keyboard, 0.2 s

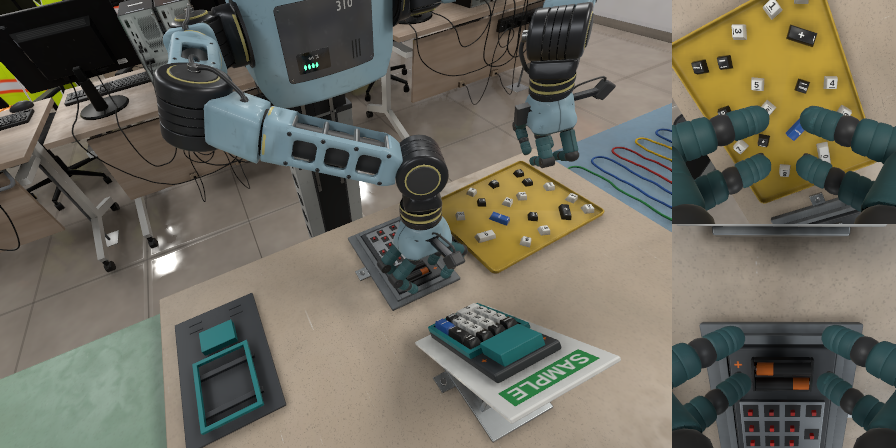R 85 505 339, 5 99 -13, -91 -1 -40, 46, tips 19 -31 115, 19 31 115, -19 31 115, -19 -31 115. L 321 412 513, 17 98 0, 2 0 -100, 17, tips 19 17 109, 19 -16 109, -19 -16 109, -19 16 109. Base. Camera 543, -9 72 69, 99 13 0

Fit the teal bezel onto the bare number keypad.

R> d1 r5
